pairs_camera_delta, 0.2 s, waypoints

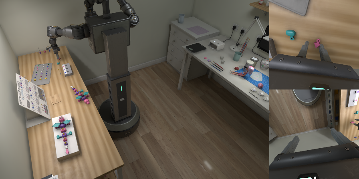R -453 -707 2072, 0 74 68, -89 31 -33, 110. L -899 -385 2272, 1 74 67, -36 -63 69, 37. Base. Camera 1299, 0 -73 -68

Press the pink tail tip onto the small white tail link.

R: position x=+2 y=+1 z=-4 rotation rx=+0.2 ry=-0.1 rz=+0.1 | L: position x=+1 y=+0 z=-3 rotation rx=+0.2 ry=-0.1 rz=+0.1 | base forward=+14 left=+0 turn_left=+0.0
